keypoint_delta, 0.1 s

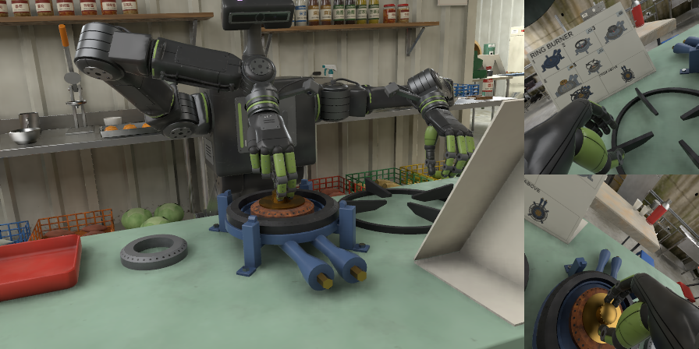R 23 228 780, 1 100 1, 17 1 -99, 34, tips 15 21 124, 25 69 126, 6 71 126, -10 43 56, -22 41 51. L 366 249 929, -16 97 -21, -31 15 94, 32, tips 15 -23 124, 21 -71 125, 4 -70 125, -12 -71 121, -27 -73 110. Base. Camera 325, -1 25 97, 100 5 0

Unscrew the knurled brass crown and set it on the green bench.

R501501500528500505469501493t500498500i499507499m500505498r500498505l500498505 L501501500500500500500500500t500500500i500499500m499499500r500499500l500500500 B500500500
